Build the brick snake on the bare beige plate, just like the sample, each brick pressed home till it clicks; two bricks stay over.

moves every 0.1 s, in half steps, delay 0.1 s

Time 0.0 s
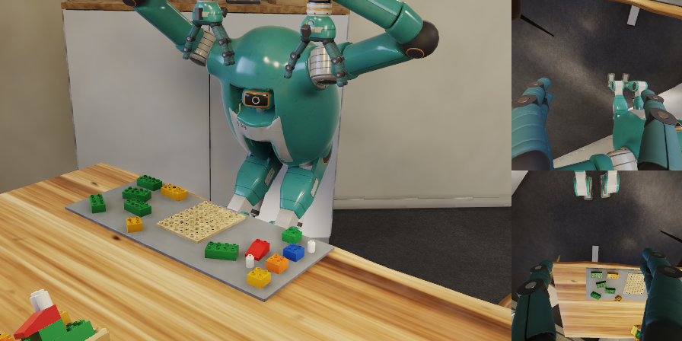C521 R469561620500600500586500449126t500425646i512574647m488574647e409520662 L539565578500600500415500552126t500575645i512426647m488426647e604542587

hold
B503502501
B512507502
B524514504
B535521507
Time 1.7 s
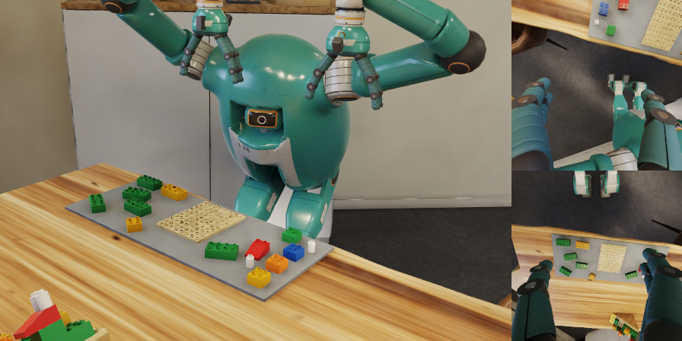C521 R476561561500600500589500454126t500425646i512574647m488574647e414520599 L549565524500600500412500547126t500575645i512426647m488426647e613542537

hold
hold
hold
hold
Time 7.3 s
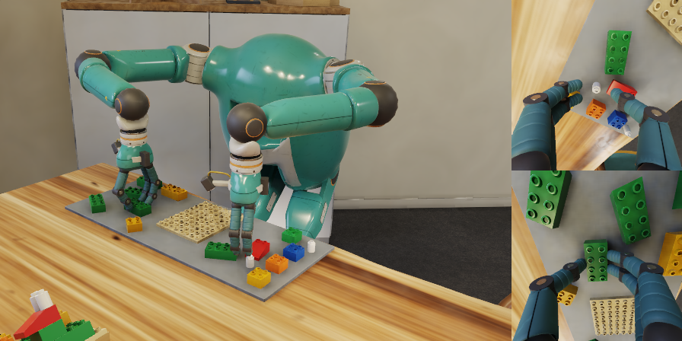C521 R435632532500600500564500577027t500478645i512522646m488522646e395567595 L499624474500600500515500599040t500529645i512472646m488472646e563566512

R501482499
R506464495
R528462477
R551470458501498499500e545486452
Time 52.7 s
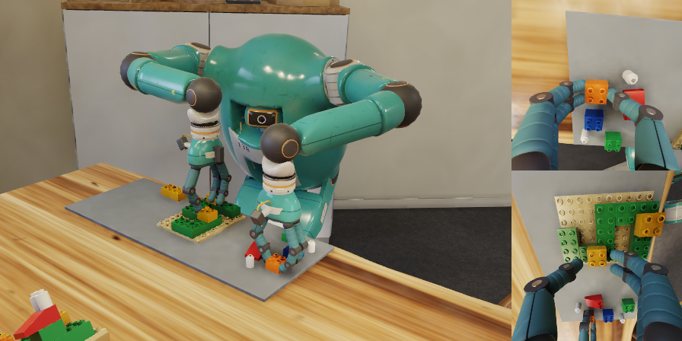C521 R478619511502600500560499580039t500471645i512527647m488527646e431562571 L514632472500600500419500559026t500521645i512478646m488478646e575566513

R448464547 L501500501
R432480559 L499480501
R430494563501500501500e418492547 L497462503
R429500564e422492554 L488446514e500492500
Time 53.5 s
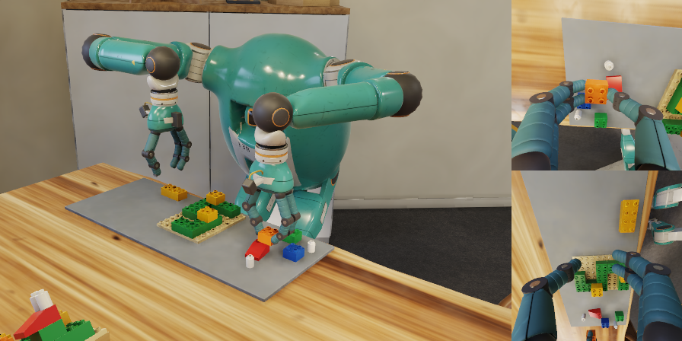C521 R451610534501600500560500580045t500469645i512530647m488530646e401555591 L509619479500600500419500559026t500521645i512478646m488478646e574560513

R429502562e445498573 L435498580e468496495
R436500558e457496568 L437500579e460500499
R442500552 L435500580501502501500e456498497
R455500540 L435498580e452496499
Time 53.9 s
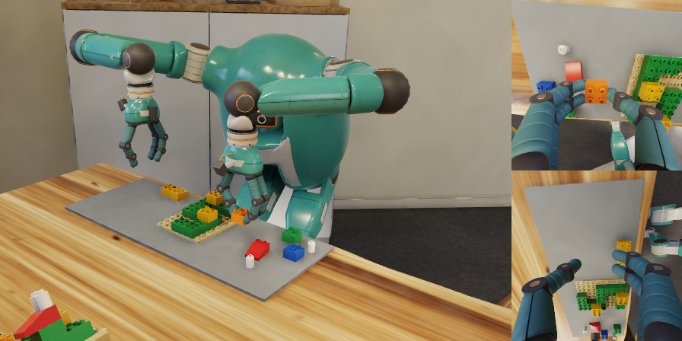C521 R436610548501600500561500580045t500469645i512530647m488530646e389555607 L495619496501600500420501560026t500521645i512478646m488478646e567559513

R471500525 L438500580e448496500
R486500511 L438502580
L438500577501502501500
R500500500 L443504573
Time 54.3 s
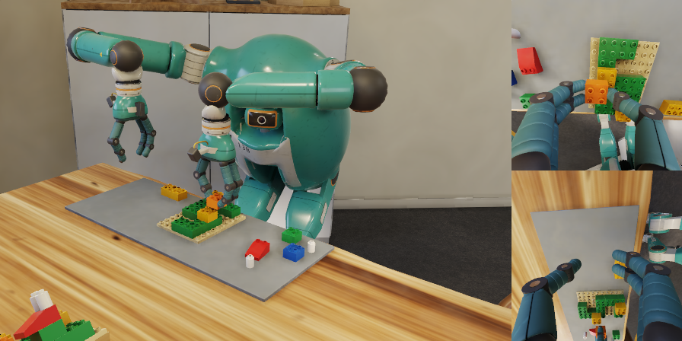C521 R429610554501600500560500580045t500469645i512530647m488530646e385555615 L481619514500600500420500560026t500521645i512478646m488478646e555559513

L450510564
L469520540
R500500500 L488528517
L498520504
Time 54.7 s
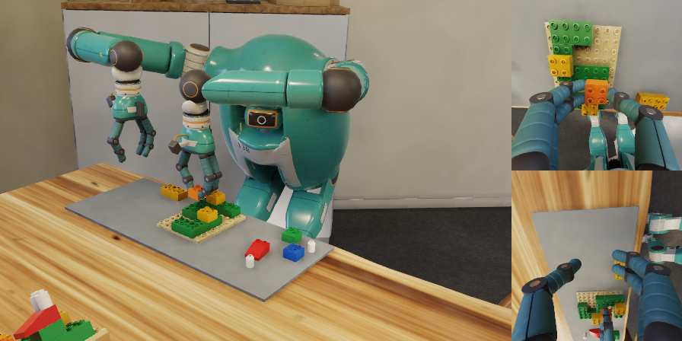C521 R429610554500600500560500580045t500469645i512530647m488530646e385555615 L471621527500600500421500561026t500521645i512478646m488478646e544560514

L500506500
hold
hold
L499508499500498497500
L497514500
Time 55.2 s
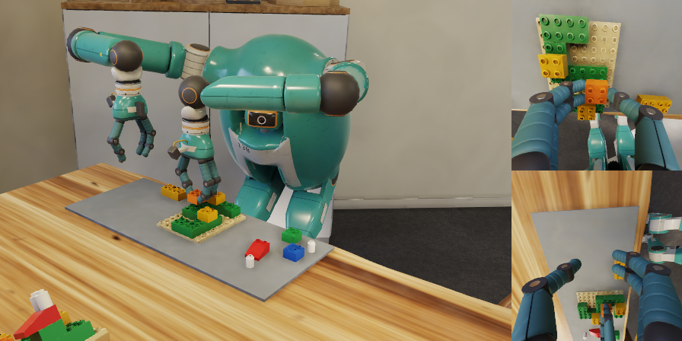C521 R429610554500600500560500580045t500469645i512530647m488530646e385555615 L471623527500600500421500561026t500521645i512478646m488478646e543561514

L497512500500498497500
L500508500
hold
L500502500
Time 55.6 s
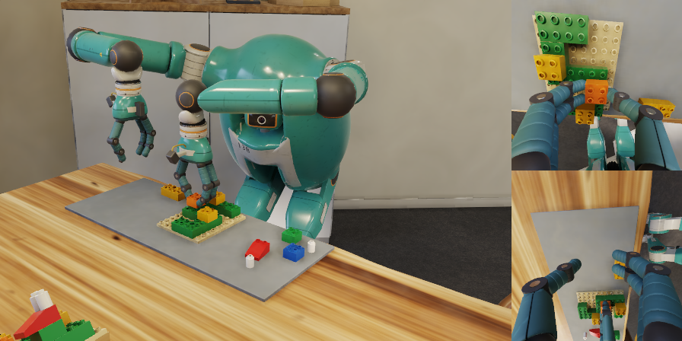C521 R429610554500600500561500580045t500469645i512530647m488530646e385555615 L470626527502600500420501560026t500521645i512478646m488478646e542563514

hold
hold
L500508500t500477490i500518493m500518494
L500514500t500470485i500525490m500524491
L500518500t500469485
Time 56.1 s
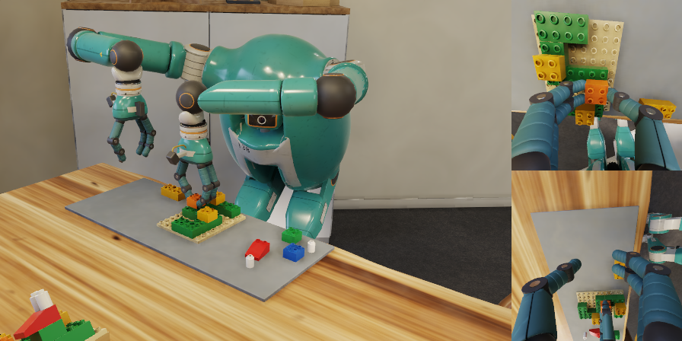C521 R429610554500600500561500580045t500469645i512530647m488530646e385555615 L470626527502600500420501560026t500521645i512478646m488478646e542563514

L500522500500500500500t500470485m500525491
L500522500
L500526500i500525490
hold
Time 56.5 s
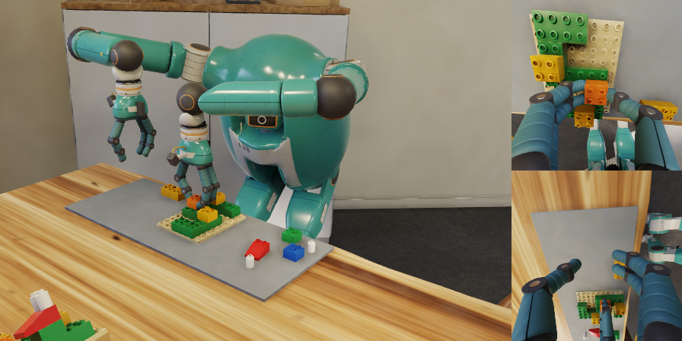C521 R429610554500600500561500580045t500469645i512530647m488530646e385555615 L470627527501600499420501560025t500520645i512478646m488478646e542563514

hold
L500512500
L500502500500500500500t500476490i500519494m500519494
L499500499t500492497i500507498m500507498
Lt500501500i500499500m500499500
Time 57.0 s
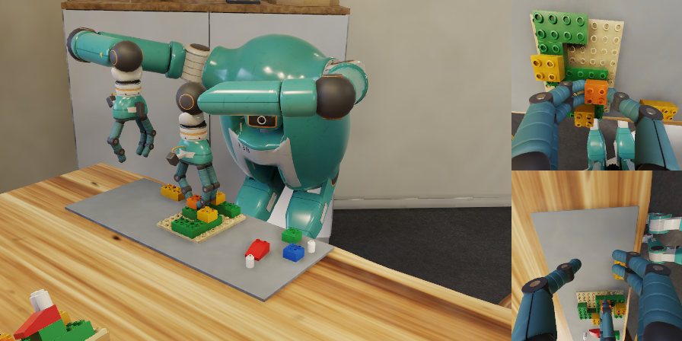C521 R429610554500600500560500580045t500469645i512530647m488530646e385555615 L470627527502600499420502560026t500521645i512478646m488478646e542563514

Lt500502500i500498500m500498500
Lt500502500i500497500m500497500
Lt500503500i500497500m500497500
L500500500
Li500497500m500499500
hold
Lt500502500i500499500
L500496500t500503500m500499500
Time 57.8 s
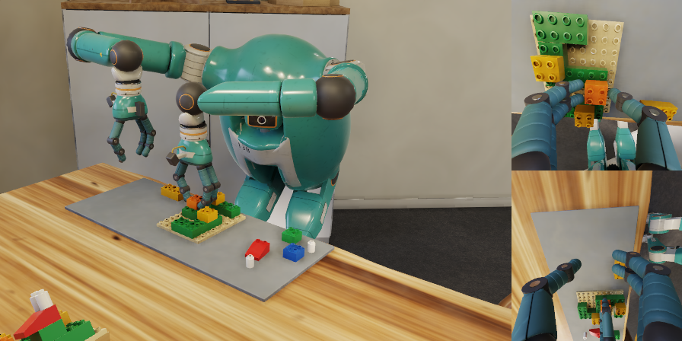C521 R429610554500600500561500580045t500469645i512530647m488530646e385555615 L470627527501600499420501560035t500525645i512473646m488473646e542563514

L500480500
L506466497t500502500i500499500m500498500
L536470483t500502500
L567484467e570484489
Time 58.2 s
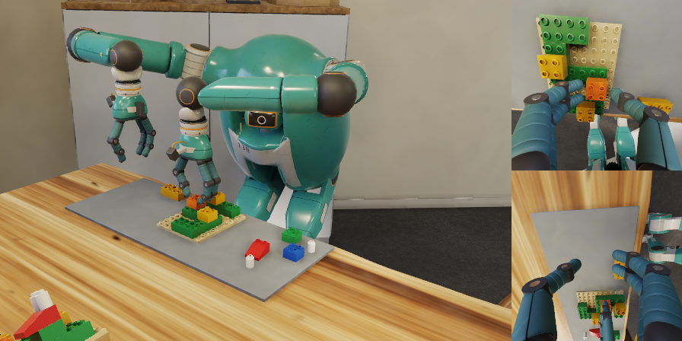C521 R429610554500600500561500580045t500469645i512530647m488530646e385555615 L470623527501600499420501560039t500528645i512472646m488472646e542561514

L586500457e589488490
L593508453
L596510451500498500500
L596508451
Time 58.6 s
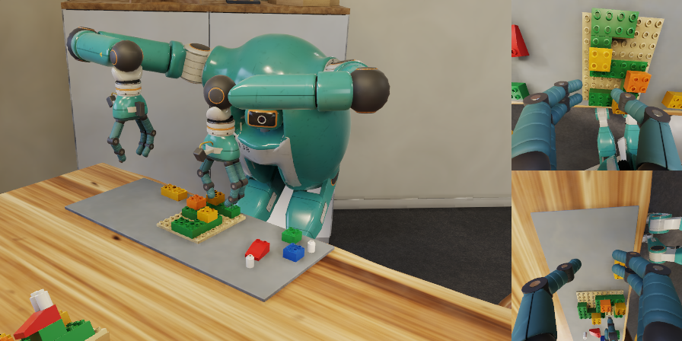C521 R429610554500600500560500580045t500469645i512530647m488530646e385554615 L488622519501600499420501560041t500530645i512472646m488471646e561559512

L595510452
L593510453
L590508456e583492524
L582508459500498500500e570490525
